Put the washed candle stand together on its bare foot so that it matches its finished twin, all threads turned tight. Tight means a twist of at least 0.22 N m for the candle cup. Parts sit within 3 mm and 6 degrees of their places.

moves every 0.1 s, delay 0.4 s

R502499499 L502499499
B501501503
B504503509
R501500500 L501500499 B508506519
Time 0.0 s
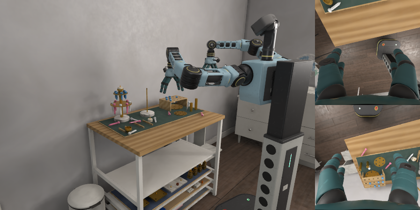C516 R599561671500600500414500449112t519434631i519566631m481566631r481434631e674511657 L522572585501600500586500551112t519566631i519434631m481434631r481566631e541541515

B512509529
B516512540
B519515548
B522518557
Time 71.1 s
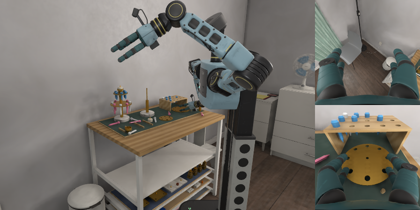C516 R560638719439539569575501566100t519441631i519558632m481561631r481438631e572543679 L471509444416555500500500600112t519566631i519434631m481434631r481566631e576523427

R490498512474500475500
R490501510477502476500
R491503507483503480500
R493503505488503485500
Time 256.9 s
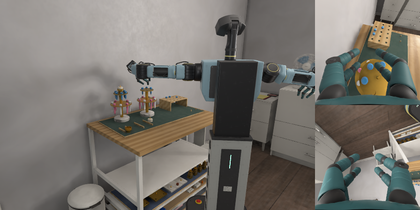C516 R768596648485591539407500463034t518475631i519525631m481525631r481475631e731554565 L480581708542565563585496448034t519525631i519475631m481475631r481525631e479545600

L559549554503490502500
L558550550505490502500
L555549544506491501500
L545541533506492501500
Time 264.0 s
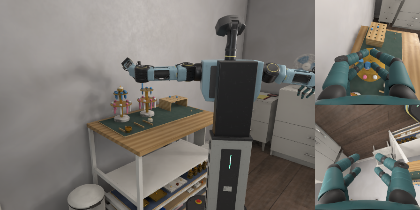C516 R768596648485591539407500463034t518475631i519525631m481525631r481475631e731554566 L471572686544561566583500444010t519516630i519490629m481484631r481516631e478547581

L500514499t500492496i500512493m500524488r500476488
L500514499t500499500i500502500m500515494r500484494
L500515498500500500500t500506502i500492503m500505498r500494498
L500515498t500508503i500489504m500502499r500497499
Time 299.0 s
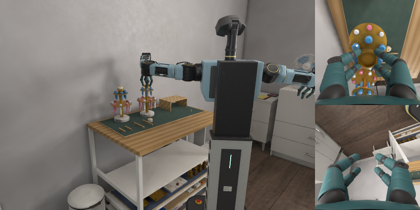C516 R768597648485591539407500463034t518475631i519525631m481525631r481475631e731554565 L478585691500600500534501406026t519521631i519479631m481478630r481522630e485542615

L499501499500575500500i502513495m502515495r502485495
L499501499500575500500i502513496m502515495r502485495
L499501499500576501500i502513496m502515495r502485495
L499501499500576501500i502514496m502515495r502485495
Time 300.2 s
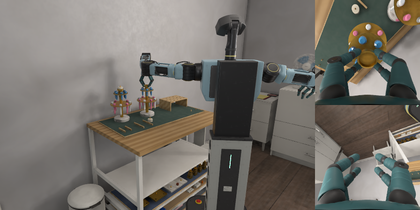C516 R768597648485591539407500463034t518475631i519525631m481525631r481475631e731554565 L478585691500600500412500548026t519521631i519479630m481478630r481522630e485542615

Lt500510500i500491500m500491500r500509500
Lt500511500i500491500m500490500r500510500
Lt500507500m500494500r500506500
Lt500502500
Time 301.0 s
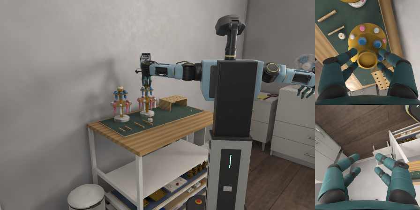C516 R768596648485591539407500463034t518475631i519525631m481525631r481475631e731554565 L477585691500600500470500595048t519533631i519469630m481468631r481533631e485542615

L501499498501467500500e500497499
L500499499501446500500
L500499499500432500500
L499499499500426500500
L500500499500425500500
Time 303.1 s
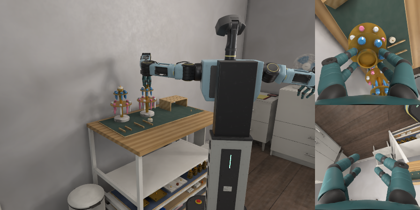C516 R768597648485591539407500463034t518475631i519525631m481525631r481475631e731554565 L478585691500600500553500415048t519532631i519468630m481468631r481533631e485542615

L500500499500424500500e501498501
Re500501501 L500500499500424500500
L500500499500424500500
L500500499501424500500e501498500
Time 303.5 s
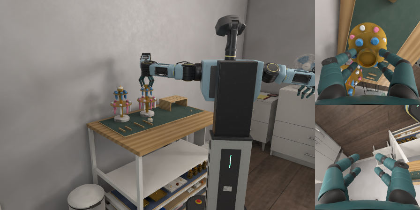C516 R768596648485591539407500463034t518475631i519525631m481525631r481475631e731554565 L478585690500600500596500470048t519532631i519468630m481468631r481533631e485543615

L500499499501424500500t500489500i500511500m500511500r500489500
L499499499501424500500t500494499i500509499m500509499r500491499
L499499499500436500500t500497500i500503500m500504500r500497500
L499500499500458500500t500495500i500504500m500504500r500496500
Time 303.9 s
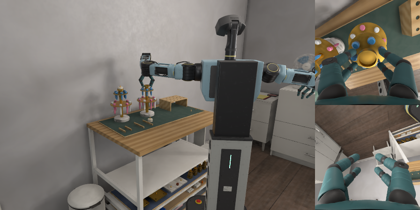C516 R768597648485591539407500463034t518475631i519525631m481525631r481475631e731554565 L478585690500600499587501549048t519532631i519468630m481468631r481533631e485543615

Lt500496501i500503501m500504501r500497501
hold
Lt500498500i500503500m500503500r500497500
Lt500489496i500516495m500516494r500484495
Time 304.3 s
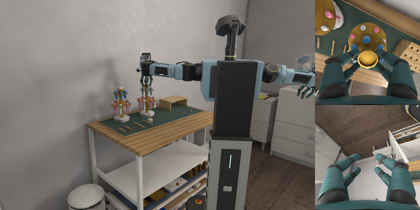C516 R768596648485591539407500463034t518475631i519525631m481525631r481475631e731554565 L478585690500600500534500594035t519526631i519474630m481475631r481526630e485542615

Lt500481492i500526489m500526488r500474489
L500500499500512500500t500485494i500522491m500522491r500478491
L500499498500534500500t499488496i500518493m500518493r500482493
L500499498500555500500t499489497i500517494m500517494r500483494
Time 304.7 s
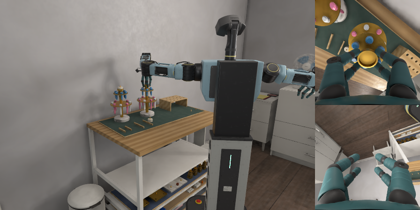C516 R768597648485591539407500463034t518475631i519525631m481525631r481475631e731554565 L478585691500600500528500596028t519522631i519478631m481479631r481522631e485542615

L500499498500568500500t499490497
L500499499500573500500m500516494r500484494
L500499499500575500500i500516494
L500499499500576500500e501498500
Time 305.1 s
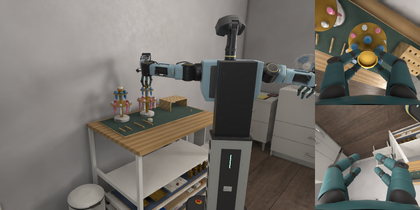C516 R768596648485591539407500463034t518475631i519525631m481525631r481475631e731554565 L478585691500600500552500586026t520521630i519479630m481479630r481521630e485542615

L500499499500576500500
L500499498500576500500
L500499498500576500500
L500499498499576500500
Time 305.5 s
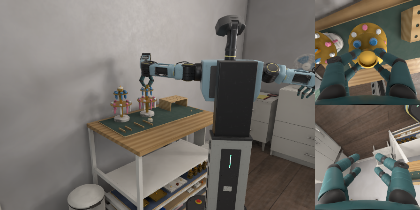C516 R768596648485591539407500463034t518475631i519525631m481525631r481475631e731554565 L478585691500600500597501524026t520521630i519478630m481479630r481521630e485543615

L500499498499576500500
L500499498499576500500
L500499498500576500500e501498502
L500499498500576500500
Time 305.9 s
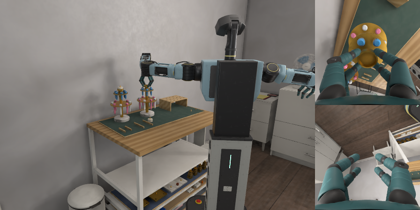C516 R768596649485591539407500463034t518475631i519525631m481525631r481475631e731554565 L478585691500600500578500437026t520521630i519478630m481479630r481521630e484542615

L500499498500576500500
L500499498499576500500i501518494
L500499498499576500500
L500499498499576500500
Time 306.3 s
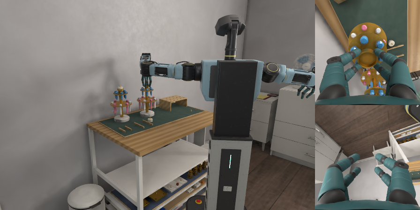C516 R768596649485591539407500463034t518475631i519525631m481525631r481475631e731554565 L478585691500600500518500402026t520521630i519478630m481479630r481521630e484542615

Re500499500 L500499498500576500500e501497501
L500499498500576500500
L500499498500576500500
L500499498500576501500
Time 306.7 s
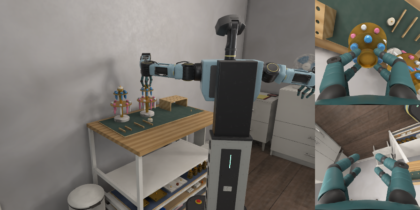C516 R768597649485591539407500463034t518475631i519525631m481525631r481475631e731554565 L478585691500600500441500419026t520521630i519478630m481479630r481521630e485543615

L500499498500576501500
L500499498500576501500
L500499498500576500500
L500499498500576500500t499495499i500509498m500509498r500492498
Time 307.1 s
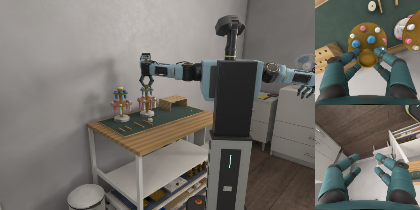C516 R768596649485591539407500463034t518475631i519525631m481525631r481475631e731554565 L478585691500600500400500498026t520521630i519478630m481479630r481521630e485542615

L500499498500576500500t500499500i500499500m500499500r500499500e501499501
L500499498500564501500t500502500i500498500m500498500r500502500
L499500498500542501500t500504500i500496500m500496500r500504500
Lt500509500i500492500m500491500r500508500
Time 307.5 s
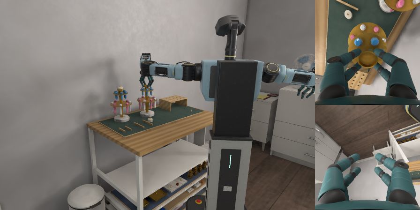C516 R768596648485591539407500463034t518475631i519525631m481525631r481475631e731554565 L478585691500600500423500564027t519521630i519478630m481479630r481522630e485542615

L499500499500508500500t499510500i500492500m500490500r500509500
Lt499507500
Lt499503500m500497500r500503500
hold
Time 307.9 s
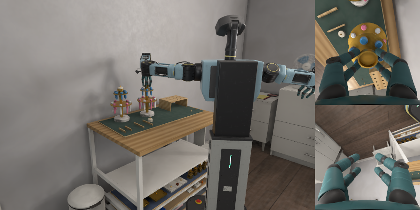C516 R768596648485591539407500463034t518475631i519525631m481525631r481475631e731553565 L478585690500600500468500595035t520526631i519474631m481475631r481527631e485542615

L500499499
Li500499501
hold
L500499499
hold
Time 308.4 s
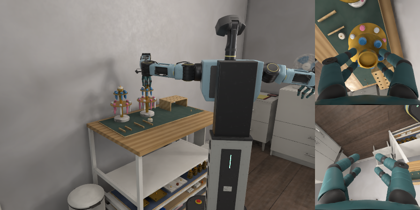C516 R768596648485591539407500463034t518475631i519525631m481525631r481475631e731553565 L478585690500600500470500595049t519533631i519467631m481468631r481533631e485542615

hold
L500499499500477500500
L500499499500455500500
L500500499501435500500
L500500499501428500500e501497500
L500500498501425500500
L500499498500424500500
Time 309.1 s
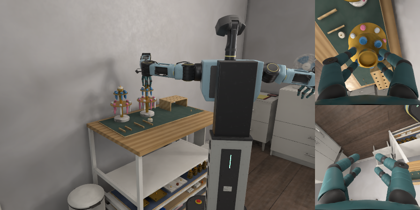C516 R768596648485591539407500463034t518475631i519525631m481525631r481475631e731553565 L478585691500600500454500589049t519533631i519467631m481468631r481533631e485542615

L500499498500424500500
L500500499500424499500
L499500499501424500500
L499500499501424500500
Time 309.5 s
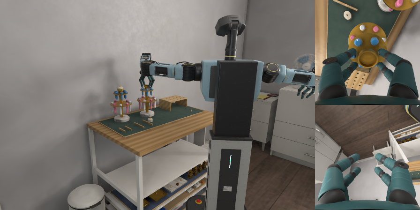C516 R768597648485591539407500463034t518475631i519525631m481525631r481475631e731554565 L478585690499600500405499531049t519533631i519467631m481468631r481533631e484542615

L499500499501424500500
L500500499501424499500
L500500499500424499500e502497501
L500499499500424499500
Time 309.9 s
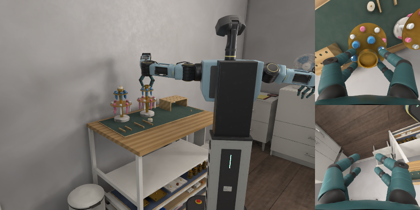C516 R768596648485591539407500463034t518475631i519525631m481525631r481475631e731554565 L478585690499600500412499452049t519533631i519467631m481468631r481533631e485542615

L500499499500425500500
L499499499501425500500
L499499499501424500500
L499500499501424500500
